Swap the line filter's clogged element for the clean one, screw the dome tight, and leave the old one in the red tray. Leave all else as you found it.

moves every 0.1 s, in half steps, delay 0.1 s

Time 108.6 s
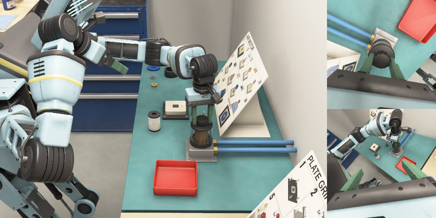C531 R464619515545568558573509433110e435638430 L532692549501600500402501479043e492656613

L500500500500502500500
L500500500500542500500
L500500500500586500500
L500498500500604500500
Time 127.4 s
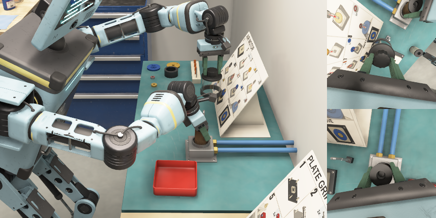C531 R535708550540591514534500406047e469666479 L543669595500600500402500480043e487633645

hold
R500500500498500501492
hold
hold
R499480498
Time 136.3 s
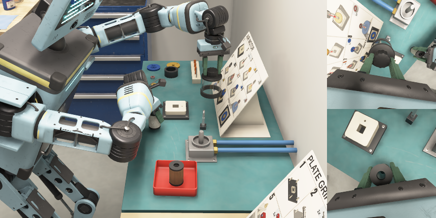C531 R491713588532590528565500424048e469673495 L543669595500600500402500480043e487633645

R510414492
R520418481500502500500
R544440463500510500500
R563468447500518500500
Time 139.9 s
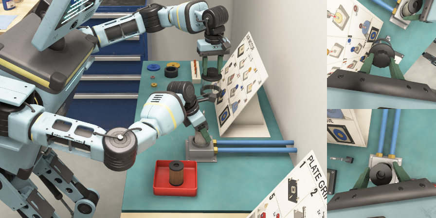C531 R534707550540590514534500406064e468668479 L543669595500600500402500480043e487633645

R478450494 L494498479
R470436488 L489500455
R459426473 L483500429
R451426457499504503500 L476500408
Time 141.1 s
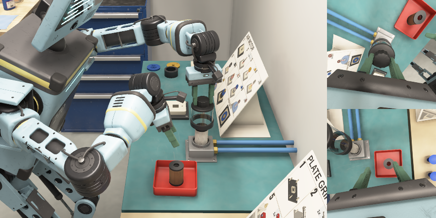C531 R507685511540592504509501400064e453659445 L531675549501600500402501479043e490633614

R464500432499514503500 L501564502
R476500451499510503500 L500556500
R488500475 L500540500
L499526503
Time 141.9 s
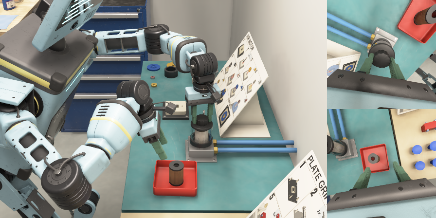C531 R500685497538592500500500400064e442659434 L531692549501600500402501479043e492643616

hold
L498504501500546500500
L500504500500594500500
L501504502500610500500
L501504502500610500500
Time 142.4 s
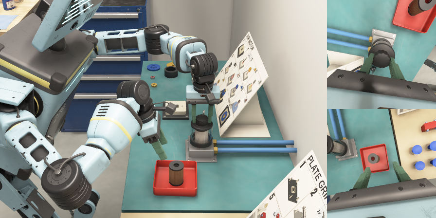C531 R500685497538593500500500400064e442659434 L532692549501600499401501512043e492643616

L501504502500610500500
L501504502500612500500
L500504500500612500500
L502504499501610502500
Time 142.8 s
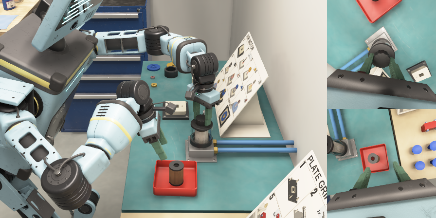C531 R500685497538593500500500400064e442659434 L532692549501600499442501582043e492644616

L502504499501610502500
L502504499500610500500
L502504499500610500500
L502504499501612502500
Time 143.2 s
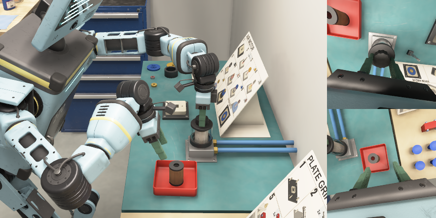C531 R500685497538592500500500400064e443659434 L532692549500600499521501598043e492645615

L502504499501612502500
L501504497500612500500
L501504497498610501500
L501504497498610501500
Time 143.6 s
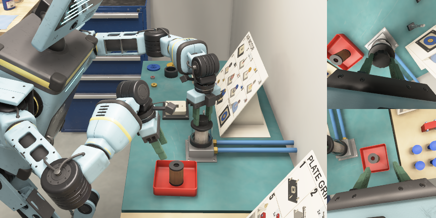C531 R500685497538592500500500400064e443659434 L532692549499600500587500550043e492645614

L501502497498612501500
L499502498499612503500
L499502498499610503500
L499502498499610503500
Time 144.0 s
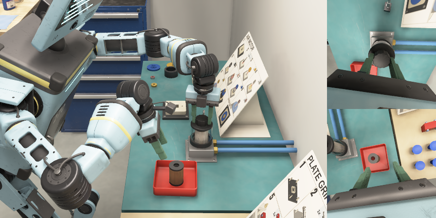C531 R500685497538592500500500400064e443659434 L531692549500600501595500469043e492646614

R500500500 L499502498501612502500
L499502498501612502500e499494498
L499502498501612502500
L497502499501612502500
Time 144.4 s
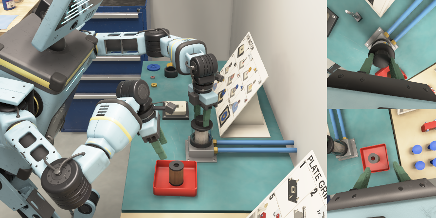C531 R500685498538592500500500400064e443659434 L531692549501600500542500409043e492645615

L497502499501610502500
L497502499501612502500
L498502501501612502500
L498502501503604501500
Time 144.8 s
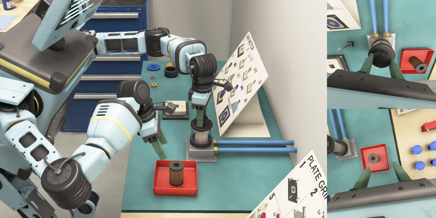C531 R500685497538593500500500400064e442659434 L531692549501600500451500413043e492646616

L498502501503564501500
L497502499502524499500
hold
hold
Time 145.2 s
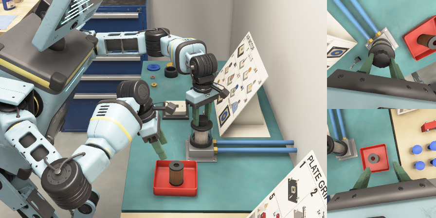C531 R500685497538593500500500400064e442659434 L531692549501600500422501437043e492646616

L499502498502504499510
L501502497502500499500
L502502499500460500500
L502500499500416500500
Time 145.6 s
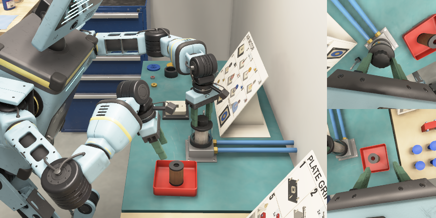C531 R500685497538593500500500400064e442659434 L531692549501600500422501438053e492646615

L503500501502396499500
L500500500502392499500
L500500500500392500500
L500500500500392500500
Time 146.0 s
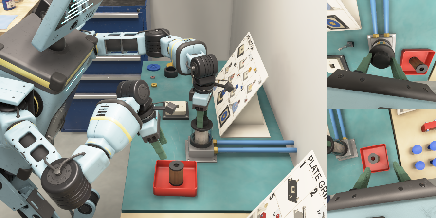C531 R500685497538593500500500400064e442659434 L532692549501600501482501402053e492646614

L500500500500392500500
L499500498499392498500
L500500500499392498500
L498500501500394500500
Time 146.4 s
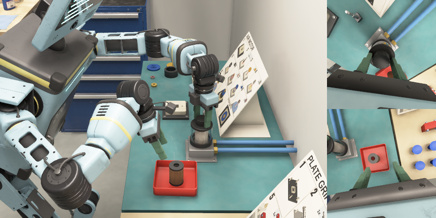C531 R500685497538593500500500400064e442659434 L532692549500600501559501420053e492646614

L500500500500394500500e499490498
L500500500500392500500
L500500500500392500500
L498502501500392500500
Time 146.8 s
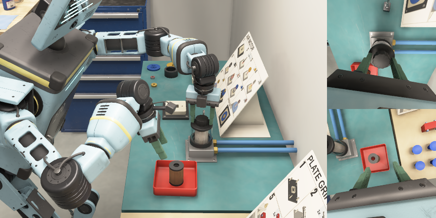C531 R500685497538592500500500400064e442659434 L532692549499600500600501498053e492645614

L500500500500392500500
R500500500 L500498500500392500500
L500500500502392499500
L500500500502392499500
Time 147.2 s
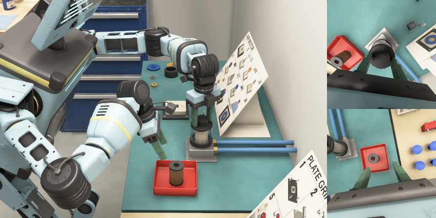C531 R500685497538593500500500400064e442659434 L531692549499600499577501564053e492645615

L500500500500394500500
L500500500500392500500
L502500499500392500500
L502500499500400500477
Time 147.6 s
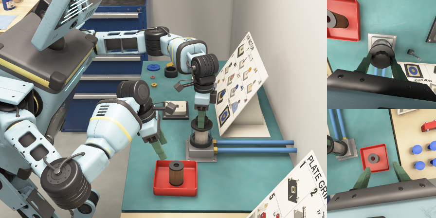C531 R500685497538593500500500400064e442659434 L532692549499600499495501600053e492644615

L500500500500434500500
L499500498500480500500
L499500498500538500500
L497500499500586500500
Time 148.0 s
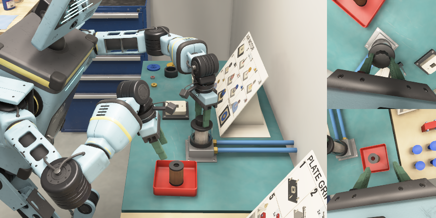C531 R500685497538593500500500400064e442659434 L532692549500600499458501591043e492644615

L497500499500606500500
L497500499500608500500
L497500499500608500500
L497500499500610500500
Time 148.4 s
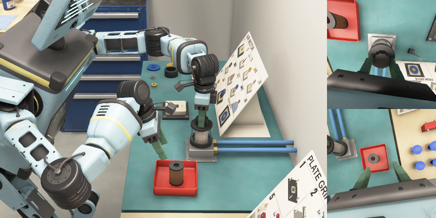C531 R500685497538593500500500400064e442659434 L532692549499600499528501596043e492645615

L498500501500610500500
L498500501500610500500
L498500501501608502500
L498500501501608502500
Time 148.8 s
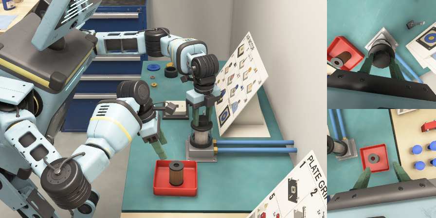C531 R500685497538593500500500400064e442659434 L532692549500600500589500545043e492645614

L498500501501608502500
L498500501501608502500
L501500502501608502500
L501500502501608502500
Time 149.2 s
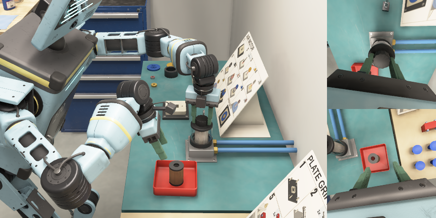C531 R500685497538593500500500400064e442659434 L532693549500600501594500466043e492646614

L501500502501608502500
L501500502501608502500
L501500502501608502500
L502500499501608502500
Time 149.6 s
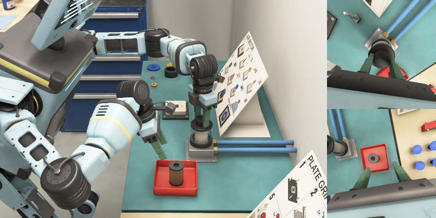C531 R500685497538592500500500400064e442659434 L531693549501600500539500408043e492646615

L502500499503608501500
L502500499502608499500
L502500499502606499500
L502500499502600499500
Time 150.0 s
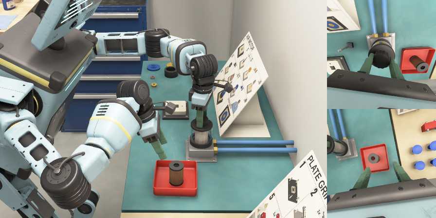C531 R500685497538592500500500400064e442659434 L531693549501600500459500409043e492646615

L502500499502562499500
L502500499502522499500
hold
hold
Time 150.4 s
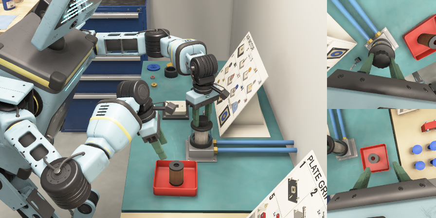C531 R500685497538592500500500400064e442659434 L531693549501600500421500439043e492646615

L501498497500502500510
L501498497500498500500
L500498500502458499500
L500500500502414499500
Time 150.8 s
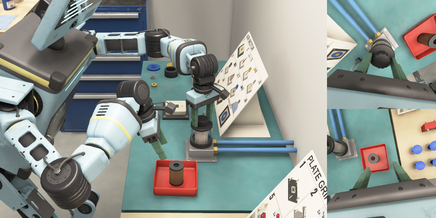C531 R500685497538593500500500400064e442659434 L532692549500600500424500436053e492646615

L500500500499396498500
L500500500499392498500
L500500500500392500500
L500500500500392500500e499490498
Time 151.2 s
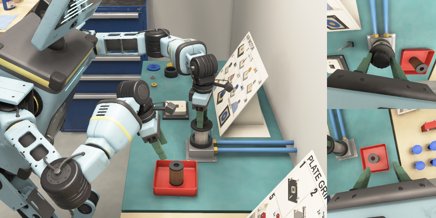C531 R500685497538593500500500400064e442659434 L532692549501600501481501402053e492646615

L500500500500392500500
L500498500500392500500
L498500501500392500500
L500500500500392500500
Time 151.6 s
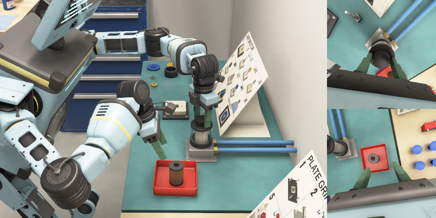C531 R500685497538593500500500400064e442659434 L532692549500600501567501426053e492645614

L500500500500392500500
L499500498500392500500
L500500500502392499500
L500500500502392499500
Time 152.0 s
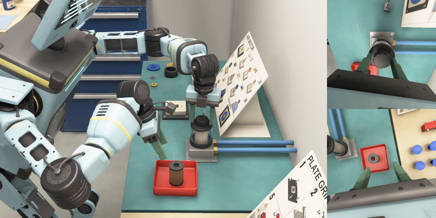C531 R500685497538593500500500400064e442659434 L532692549499600500599501488053e492645614

L500500500499392498500
L500500500499390498500
L500500500500390500500
L500500500500392500500
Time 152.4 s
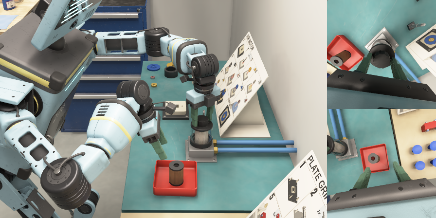C531 R500685497538593500500500400064e442659434 L531692549499600500569501573053e492645615

L500500500500392500500
L500500500500392500500
L500500500500392500500
L500500500502398499477
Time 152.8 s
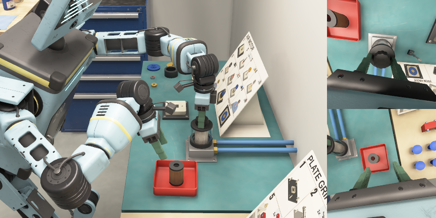C531 R500685497538593500500500400064e442659434 L531692549500600499494501600053e492645615

L500500500502434499500
L500500500500480500500
L500500500500538500500
L500500500498586501500
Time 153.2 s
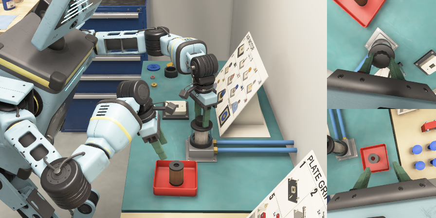C531 R500685497538593500500500400064e442659434 L531692549500600499456501590043e492645615

L500500500498604501500
L500500500498608501500
L500500500498608501500
L500500500499608503500
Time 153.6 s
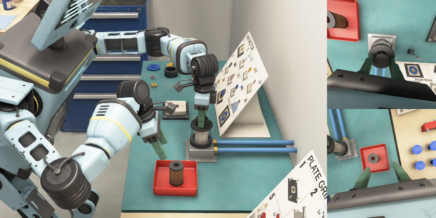C531 R500685497538593500500500400064e442659434 L531692549500600500527501596043e492645615

L499500498499608503500
L499500498498606501500
L499500498498608501500
L500500500499608503500
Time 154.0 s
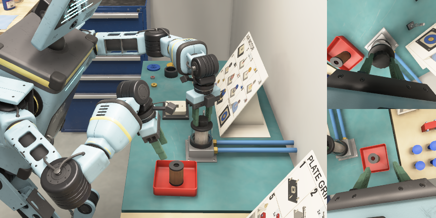C531 R500685497538593500500500400064e442659434 L532693549500600501593500537043e492646614

L500500500499608503500
L500500500499608503500
L500500500501608502500
L499500498501608502500
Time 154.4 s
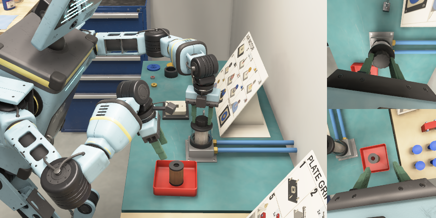C531 R500685497538593500500500400064e442659434 L532693549500600501590500457043e492646615

L500500500501608502500
L500500500501608502500
L500500500501608502500
L500500500501608502500
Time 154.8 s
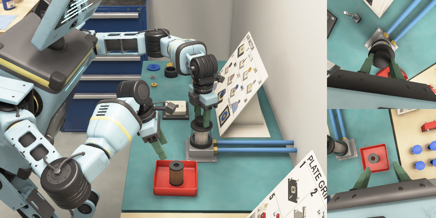C531 R500685497538593500500500400064e442659434 L532693549501600500540500408043e492646615

L500500500503608501500
L500500500503608501500
L500500500503608501500
L500500500502600499500
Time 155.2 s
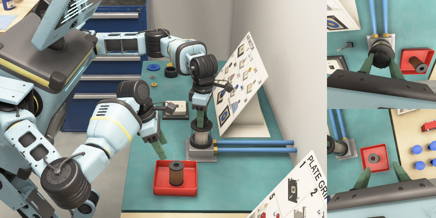C531 R500685497538593500500500400064e442659434 L532693549501600500451500413043e492647615

L500500500502562499500
L500500500502522499500
hold
hold
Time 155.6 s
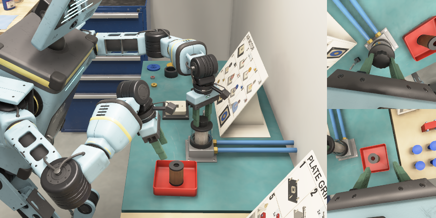C531 R500685497538593500500500400064e442659434 L532693549501600500422500437043e492647615

L500500500502504499510
L500500500502498499500
L500500500502458499500
L500500500500416500500
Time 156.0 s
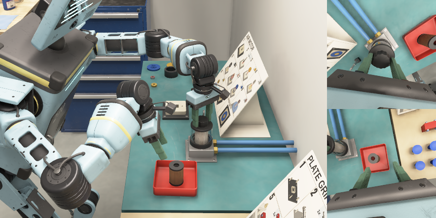C531 R500685497538593500500500400064e442659434 L532693549501600500422501437053e492647615

L500500500500396500500
L500500500502392499500
L500500500502392499500e499492498
L500500500500392500500
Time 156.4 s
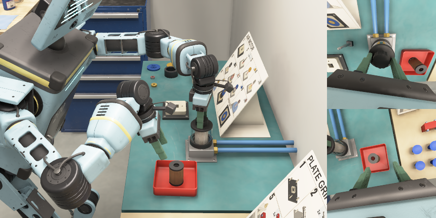C531 R500685497538593500500500400064e442659434 L532693549500600501483501401053e492647614

L501498502499392498500
L500498500499390498500
L500500500500390500500
L500500500500392500500
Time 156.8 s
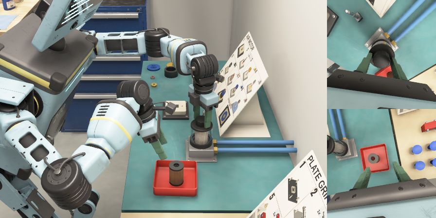C531 R500685497538592500500500400064e442659434 L532693549500600501561501421053e492646614

L500500500500392500500
L498500501500392500500
L500500500500392500500
L500500500500392500500
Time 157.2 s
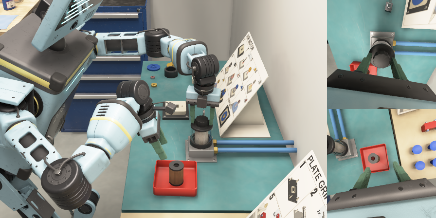C531 R500685497538593500500500400064e442659434 L532693549499600500600501491053e492646614

L499500498502392499500
L500500500502392499500
L500500500500392500500
L500500500499390498500
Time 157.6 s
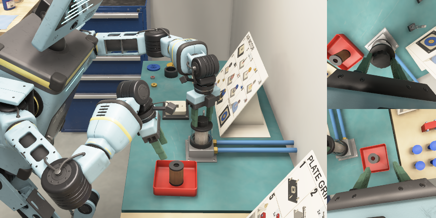C531 R500685497538593500500500400064e442659434 L531693549499600500574501567053e492646614

L500500500502390499500
L500500500500392500500e500488500
L500500500500392500500
L500500500500392500500
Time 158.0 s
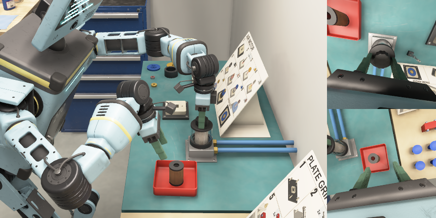C531 R500685497538593500500500400064e442659434 L531693549499600499501501600053e492645615

L500502500500392500500
L500500500500398500477
L500500500500434500500
L500500500500480500500
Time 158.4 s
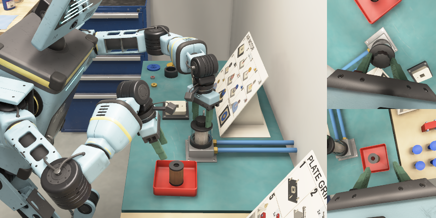C531 R500685497538593500500500400064e442659434 L532693549500600499428501570051e492644616

L500500500500536500500
L500500500500580500500
L500500500500600500500
L500500500500604500500
